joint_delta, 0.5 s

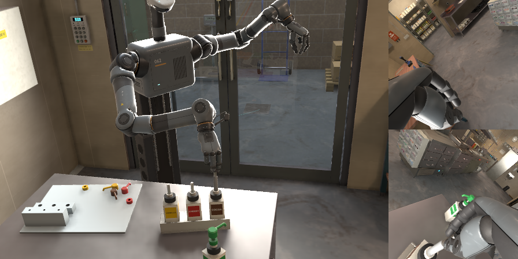R joints 42 30 -37 89 13 -89 68, 683 -181 1134, 3 -1 -100, 89 -46 3, 2, tips 18 36 124, 24 56 124, 6 53 124, -14 42 57. L joints -25 81 54 118 74 -91 37, 426 538 1379, 0 0 -100, -90 -44 0, 5, tips 17 -36 124, 24 -57 125, 6 -57 125, -13 -40 67. Torso joints 856. Base. Camera 1710 -929 1906, -76 49 -43, 57 82 -7

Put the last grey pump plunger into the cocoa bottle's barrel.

R470484476454474562518498t501520492i499491497m500488493r500500500 L500502498498500501501501t500500500i500500500m500500500r500500500 B500500500
